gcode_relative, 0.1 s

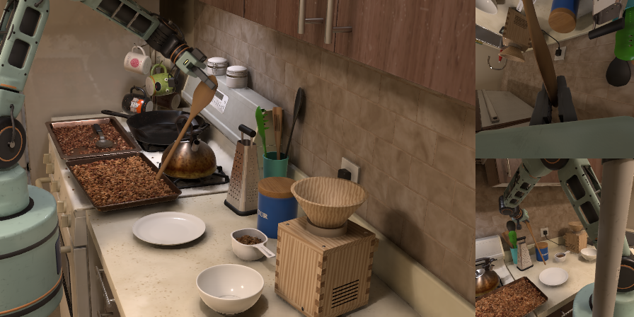R 619 65 373, 51 -64 -57, 57 75 -33, 8. Camera 47 -1555 805, 34 87 -34, 93 -36 3

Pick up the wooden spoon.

G91 G1 X-7.7 Y-16.8 Z-14.9 A-0.2 B3.7 C-1.4 S0.0
